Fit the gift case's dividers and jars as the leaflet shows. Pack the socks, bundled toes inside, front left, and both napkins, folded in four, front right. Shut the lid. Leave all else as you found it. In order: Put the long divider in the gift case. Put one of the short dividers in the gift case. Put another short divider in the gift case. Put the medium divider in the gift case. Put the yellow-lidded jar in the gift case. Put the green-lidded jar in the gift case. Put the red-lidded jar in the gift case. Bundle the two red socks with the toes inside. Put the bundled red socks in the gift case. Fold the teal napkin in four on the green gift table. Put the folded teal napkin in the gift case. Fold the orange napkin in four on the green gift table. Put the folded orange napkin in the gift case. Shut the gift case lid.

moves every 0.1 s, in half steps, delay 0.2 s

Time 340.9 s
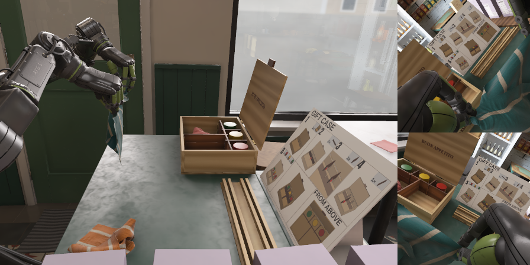C523 R445566449513595528597483514000t511542623i517550625m506545563r490543556l478542551e416553359 L442564494516599494408517535000t512457625i524453625m507446627r490457556l478458551e380554567

R498486506494500498500 L501514498485494509500
R499482509494502498500 L501518498482492510500e490510508
R499480509494502498500 L501522496481494511500
R497482508494500498500 L502524494478494512500
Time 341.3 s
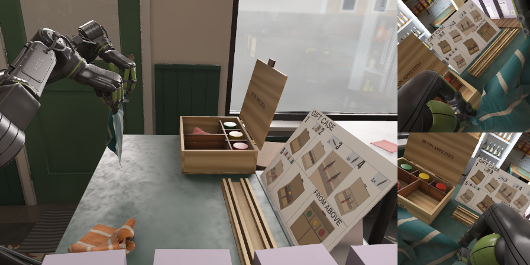C523 R445564450513596525597482515000t511542623i517550625m506545563r490543556l478542551e417551361 L442567494512598486406515531000t512457625i524453625m507446627r490457556l478458551e379556568

R498482506494500498500 L503524492479492510500
R498484506496500499500 L501524491479494510500
R498484506496500499500 L501526491479494510500
R498486506496500499500 L502528489479494510500
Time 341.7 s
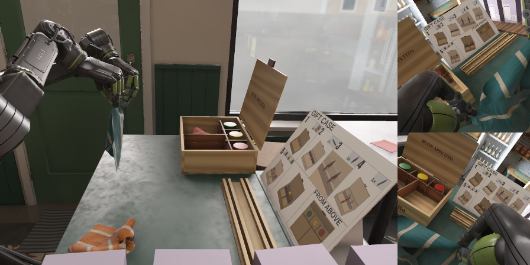C523 R445560452515597521597482515000t511542623i517550625m506545563r490543556l478542551e417547366 L443572492504596471403511523000t512457625i524453625m507446627r490457556l478458551e377560570

R498486506496500499500 L503528485479494510500
R498486506494502498500 L502528482477494509500
R498486506494502498500 L501530479478494507500
R498488506496500499500 L503532478480494509500
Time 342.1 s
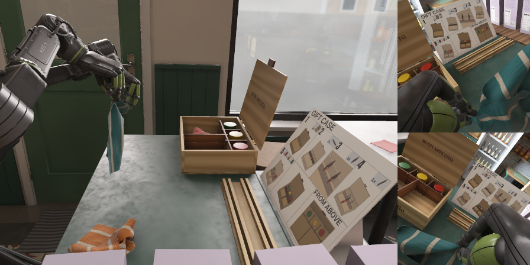C523 R445558453515597517597483515000t511542623i517550625m506545563r490543556l478542551e418544369 L443579490498590456402507517000t512457625i524453624m507446627r490457556l478458551e375565572

R499490504496500499500 L502530475480494509500
R501490503 L502528475481496507500
R501490503498500499500 L503526478482496505500
R498492503498500499500 L501520484488496504500
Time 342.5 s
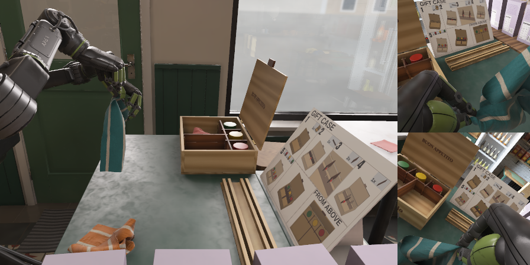C523 R446556455515598513597483515000t511542623i517550625m506545563r490543556l478542551e418541372 L444585485495581442401502512000t512457625i524453624m507446627r490457556l478458551e375570572

L499512487492498502500
hold
L498500496499500502500
hold
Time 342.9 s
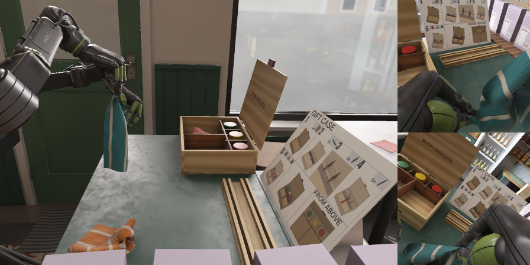C523 R446554456516598512597482516000t511542623i517550625m506545563r490543556l478542551e418540374 L444590481494575434400501510000t512457625i524453624m507446627r490457556l478458551e375573572

hold
hold
hold
hold
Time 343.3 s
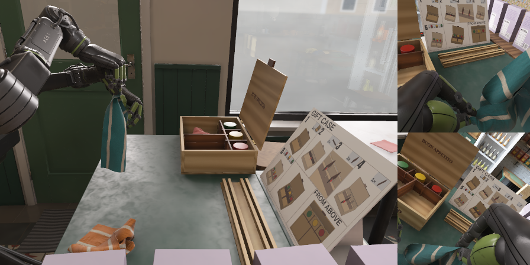C523 R446554456516598512597482516000t511542623i517550625m506545563r490543556l478542551e418540374 L444590480493574433400500510000t512457625i524453624m507446627r490457556l478458551e375573572

Lt506472488
Lt506474488i497506497
Lt504493498i500490503m497520481
Lt503525503i497462504m497519465r500501503l500501501
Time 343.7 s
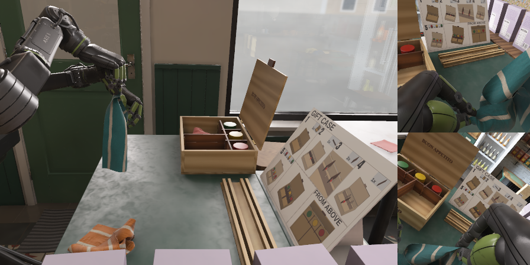C523 R446554456516598512597482516000t511542623i517550625m506545563r490543556l478542551e418540374 L444590481493574433400500510000t512457625i524453624m507446627r490457556l478458551e375573572

Lt503541502i494452501m498514453l501501504
Lt500543498i492458496m501499462r500501506l501502506
Lt500531496i494476495r500501504l500501503
Lt500518496i496489497l500500502
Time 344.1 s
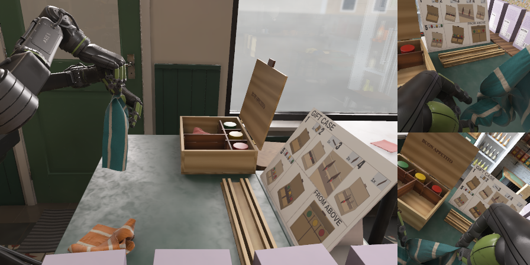C523 R446554456516598512597482515000t511542623i517550625m506545563r490543556l478542551e418540374 L444590481493574433400500510023t515479628i522418629m504464592r490458558l478459553e375573572

Lm500499498r500500502l500500502
Lr500500502
Lr500500502l500500502
Lr500500502
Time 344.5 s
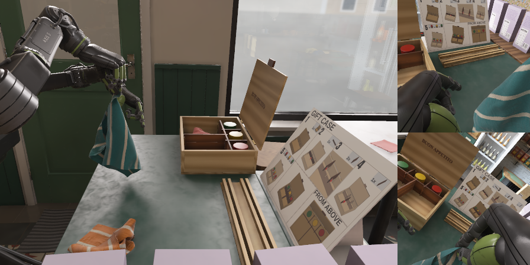C523 R446554456516598512597482515000t511542623i517550625m506545563r490543556l478542551e418540374 L444590481493574433400500510070t515511624i516395624m506457575r490459563l478460557e375573572

hold
Lr500501501l501501501
hold
hold
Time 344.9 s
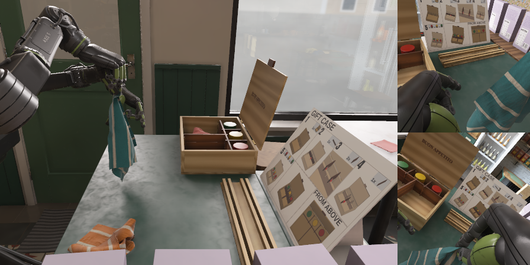C523 R446554456516598512597482515000t511542623i517550625m506545563r490543556l478542551e418540374 L444590481493574433400500510072t515512623i515394623m506456574r490459565l478460559e375573572

hold
hold
hold
hold
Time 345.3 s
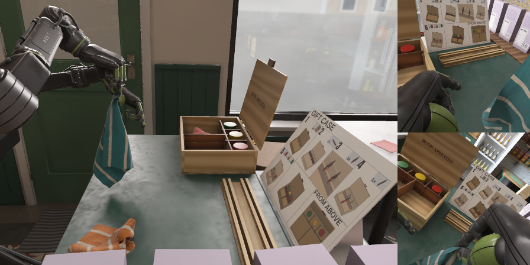C523 R446554456516598512597482516000t511542623i517550625m506545563r490543556l478542551e418540374 L444590481493574433400500510072t515512623i515394623m506456574r490460566l479461560e375573572

hold
hold
hold
hold
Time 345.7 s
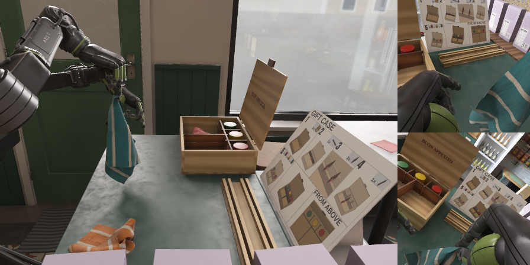C523 R446554456516598512597482516000t511542623i517550625m506545563r490543556l478542551e418540374 L444590481493574433400500510072t515512623i515394623m506456574r490460566l479461560e375573572

hold
hold
hold
hold
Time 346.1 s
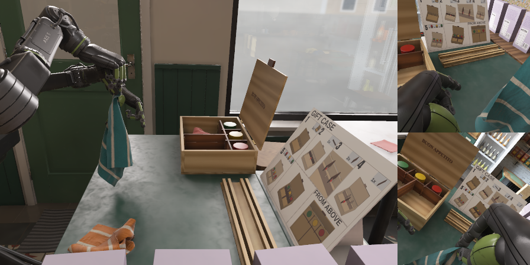C523 R446554456516598512597482516000t511542623i517550625m506545563r490543556l478542551e418540374 L444590481493574433400500510072t515512623i515394623m506456574r490460566l479461560e375573572

hold
hold
hold
hold
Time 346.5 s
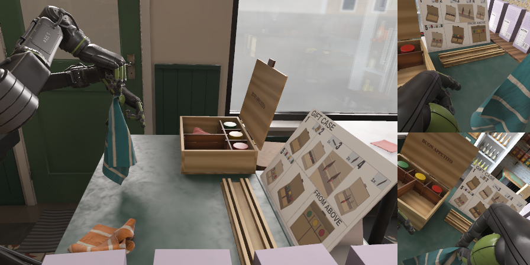C523 R446554456516598512597482516000t511542623i517550625m506545563r490543556l478542551e418540374 L444590481493574433400500510072t515512623i515394623m506456574r490460566l479461560e375573572

hold
hold
hold
hold
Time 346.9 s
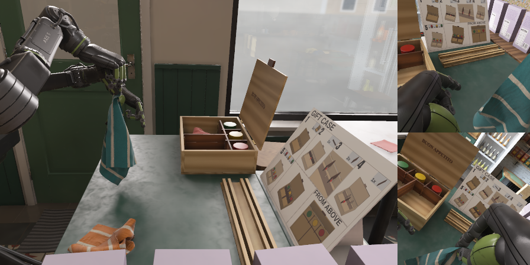C523 R446554456516598512597482516000t511542623i517550625m506545563r490543556l478542551e418540374 L444590481493574433400500510072t515512623i515394623m506456574r490460566l479461560e375573572

hold
hold
hold
hold
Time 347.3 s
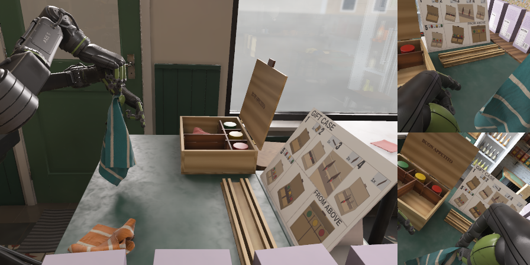C523 R446554456516598512597482516000t511542623i517550625m506545563r490543556l478542551e418540374 L444590481493574433400500510072t515512623i515394623m506456574r490460566l479461560e375573572

hold
hold
hold
hold
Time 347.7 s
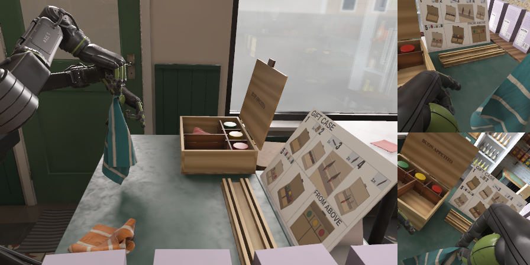C523 R446554456516598512597482516000t511542623i517550625m506545563r490543556l478542551e418540374 L444590481493574433400500510072t515512623i515394623m506456574r490460566l479461560e375573572

hold
hold
hold
hold
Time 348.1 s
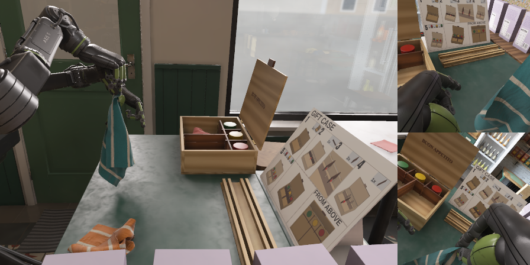C523 R446554456516598512597482516000t511542623i517550625m506545563r490543556l478542551e418540374 L444590481493574433400500510072t515512623i515394623m506456574r490460566l479461560e375573572

hold
hold
hold
hold
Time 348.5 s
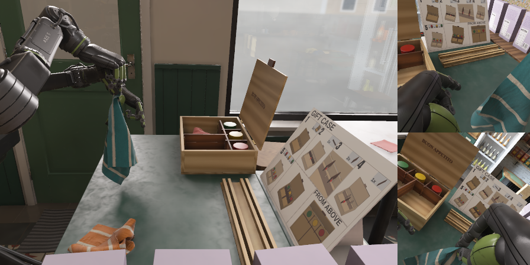C523 R446554456516598512597482516000t511542623i517550625m506545563r490543556l478542551e418540374 L444590481493574433400500510072t515512623i515394623m506456574r490460566l479461560e375573572

hold
hold
hold
hold
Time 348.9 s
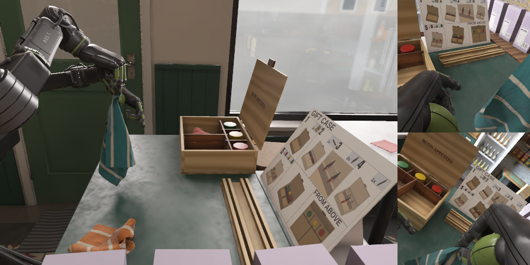C523 R446554456516598512597482516000t511542623i517550625m506545563r490543556l478542551e418540374 L444590481493574433400500510072t515512623i515394623m506456574r490460566l479461560e375573572

hold
hold
hold
hold
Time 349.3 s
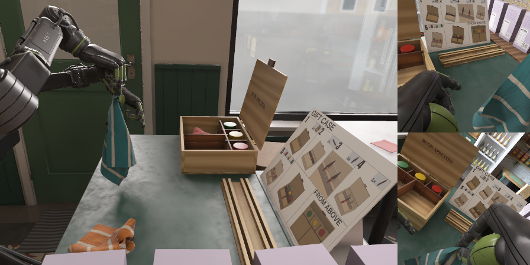C523 R446554456516598512597482516000t511542623i517550625m506545563r490543556l478542551e418540374 L444590481493574433400500510072t515512623i515394623m506456574r490460566l479461560e375573572

hold
hold
hold
hold
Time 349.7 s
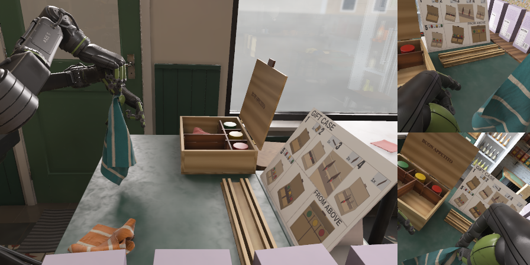C523 R446554456516598512597482516000t511542623i517550625m506545563r490543556l478542551e418540374 L444590481493574433400500510072t515512623i515394623m506456574r490460566l479461560e375573572

hold
hold
hold
hold
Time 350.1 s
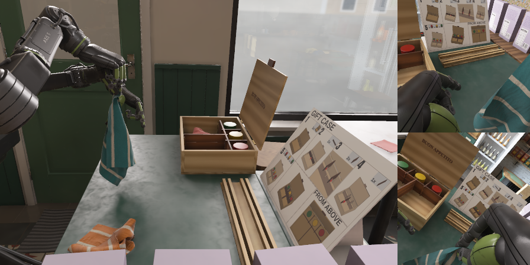C523 R446554456516598512597482516000t511542623i517550625m506545563r490543556l478542551e418540374 L444590481493574433400500510072t515512623i515394623m506456574r490460566l479461560e375573572

hold
hold
hold
hold
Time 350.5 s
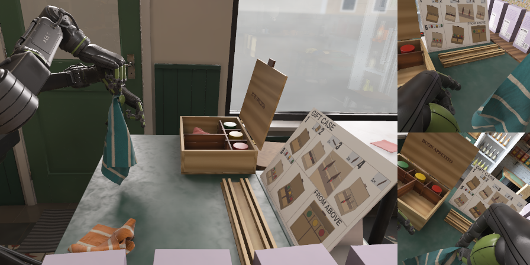C523 R446554456516598512597482516000t511542623i517550625m506545563r490543556l478542551e418540374 L444590481493574433400500510072t515512623i515394623m506456574r490460566l479461560e375573572

hold
hold
hold
hold
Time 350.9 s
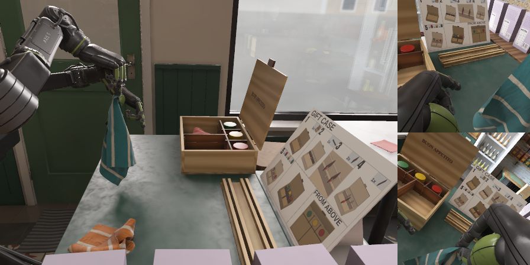C523 R446554456516598512597482516000t511542623i517550625m506545563r490543556l478542551e418540374 L444590481493574433400500510072t515512623i515394623m506456574r490460566l479461560e375573572

hold
hold
hold
hold
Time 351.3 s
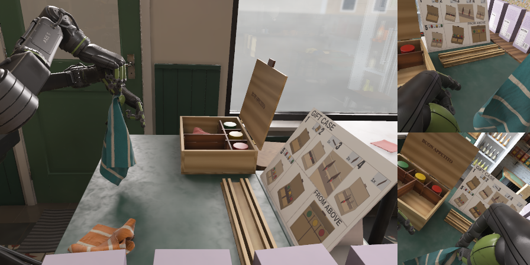C523 R446554456516598512597482516000t511542623i517550625m506545563r490543556l478542551e418540374 L444590481493574433400500510072t515512623i515394623m506456574r490460566l479461560e375573572

hold
hold
hold
hold
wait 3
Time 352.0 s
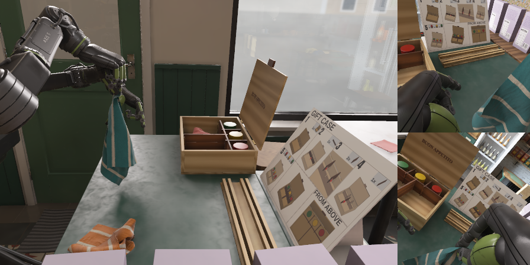C523 R446554456516598512597482516000t511542623i517550625m506545563r490543556l478542551e418540374 L444590481493574433400500510072t515512623i515394623m506456574r490460566l479461560e375573572

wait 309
L499498497t500489501i500518502
L499500497498500499500
L499502497496498499500t500486501i500515501
L501502496494498501500t500488500i500512500
L501502496493498500500t500488500i500511500
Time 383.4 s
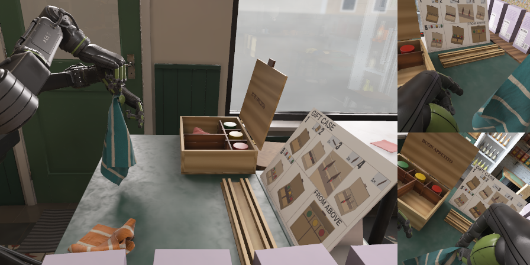C523 R446554456516598512597482516000t511542623i517550625m506545563r490543556l478542551e418540374 L444590480493574433400500510055t515503624i515409626m506456574r490460566l479461560e375573572

L502504494493498500500t500488500i500511500
L501506496493498500500t500489500i500511500
L501504496493498500500t500490500i500505500
L501504496493496500500t500491500i500504500
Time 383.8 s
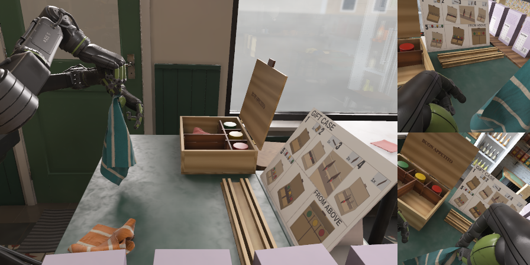C523 R446554456516598512597482516000t511542623i517550625m506545563r490543556l478542551e418540374 L445591480494570429400500508034t515488625i515423626m506456574r490460566l479461560e374575573

L502504494493496500500t500499499i500506499
L503504495493498500500t500498500i500502500
L503504495493498500500t500496499i500505499l500500499e495502504
Re496492499 L501504496491498499500t501488498i501510498m500500497r500499498l500500498
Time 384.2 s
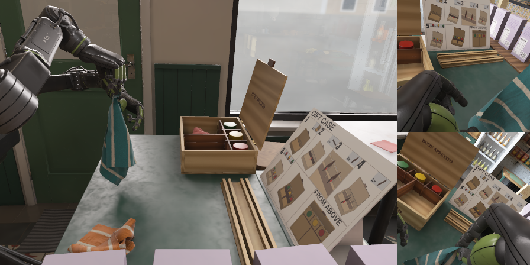C523 R446554456516598512597482516000t511542623i517550625m506545563r490543556l478542551e418540374 L446593479496566425400500506019t515478624i516431625m506457574r490460566l479461560e373576573

L501504496491498499500t500498500i500502500m500500501r500499500l500499500
L501504496493498500500t500502501i499495501r500500501l500500501
L502504494493498500500t499505501m500500502
L502504494493496500500
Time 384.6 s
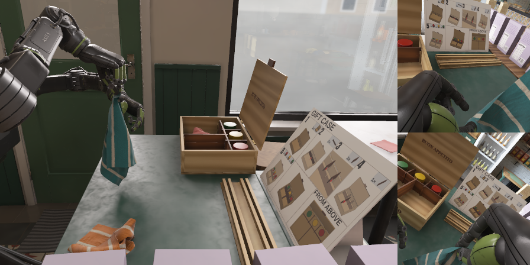C523 R446554456516598512597482515000t511542623i517550625m506545563r490543556l478542551e417539374 L446594478497561421400501504009t516471623i516438624m506457572r490459565l479461559e372577573

L502506494492496502500
L501504496493498500500
L501502496494498501500
L501502496496498499500
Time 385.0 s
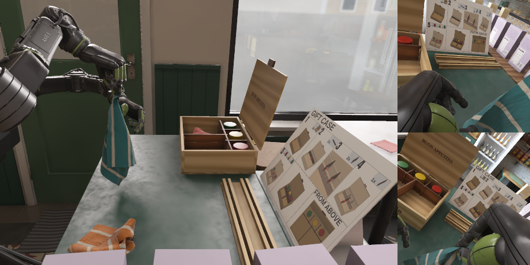C523 R446554456516598512597482515000t511542623i517550625m506545563r490543556l478542551e417539374 L447595477498556417400500502017t515476624i515431626m506457574r490460566l479461560e372579573

hold
hold
hold
L498500496500502500500t500497500i500503500
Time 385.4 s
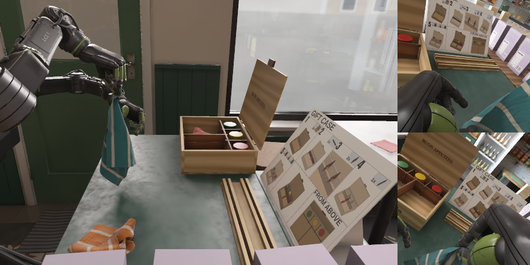C523 R446554456516598512597482515000t511542623i517550625m506545563r490543556l478542551e417539374 L448596477499553415400500501017t515476624i515431626m506457574r490460566l479461560e371580573

L497502493t501491498i501508498m500500498r500500498l500499498
L498504489500504500500t500496499i500503499m500500499r499500500l500499500
L496506483500506500500t501492498i501508498m500500498r500500498l500500499
L496508483500506500500t500502501i500499501m500500501r500500501l501500501
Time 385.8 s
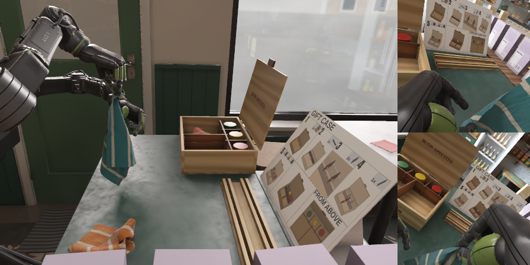C523 R446554456516598512597482515000t511542623i517550625m506545563r490543556l478542551e417539374 L448597476498553415400500502009t516470623i516436625m506457573r490460565l478461559e372580573

L496508483500506500500t500496499i500505499m500500499r500500499l501500499
L496508481500508500500t499505501i499496501m500500502r500500501l500500501
L496508481500508500500t499503501
L496508483500506500500
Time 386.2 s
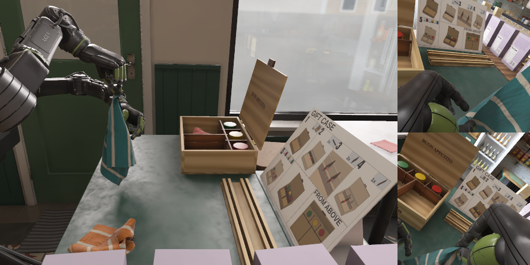C523 R446554456516598512597482515000t511542623i517550625m506545563r490543556l478542551e417539374 L447599473494553415400500507005t516468623i516439624m506457573r490460565l479461559e374582572

L495508485500506500500
L496504488
L498502492500504500500
hold
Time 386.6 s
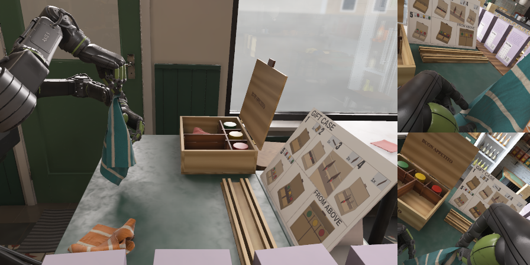C523 R446554456516598512597482515000t511542623i517550625m506545563r490543556l478542551e417539374 L446601469490553416401500512011t515472624i516435625m506457575r490460566l478461560e376583570

hold
hold
Lt500495500i500504500
hold
Li500504500
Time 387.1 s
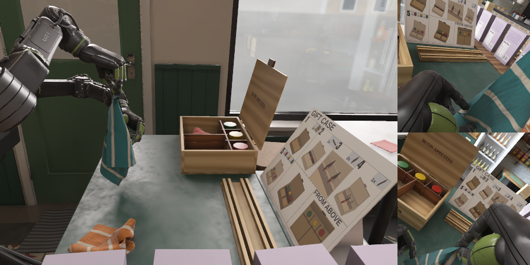C523 R446554456516598512597482516000t511542623i517550625m506545563r490543556l478542551e417539374 L446601469488552416401500514010t515471624i516435625m506457575r490460566l478461560e377584570

Lt500496500i500504500
Li500504500
Lt500496500i500505500
Lt500496500i501505500
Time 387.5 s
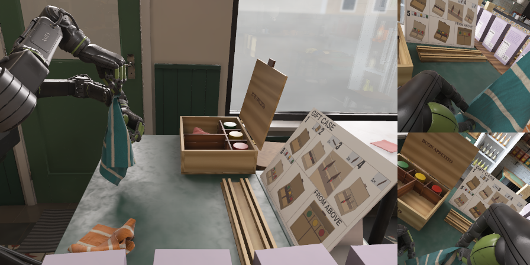C523 R446554456516598512597482516000t511542623i517550625m506545563r490543556l478542551e417539374 L446601469488552416401500514002t515466624i516441625m506457575r490460566l478461560e377584570

Lt500496500i501505500
Lt500496500i501505500
Lt500496500i500505499
Lt500495500i501506498
